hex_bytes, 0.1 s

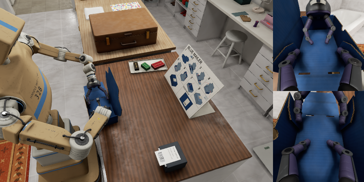R -228 987 714, -24 73 64, 93 -1 36, 46, tips 0 -31 146, 0 31 146. L -249 966 778, 32 46 -83, -93 0 -36, 107, tips 0 62 146, 0 -62 148. Base. Camera 1865, 0 75 67, 100 -1 0

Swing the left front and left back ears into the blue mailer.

8008008008008008009908008008008008008007F48057E58008008000DC80076D816800899826800800800
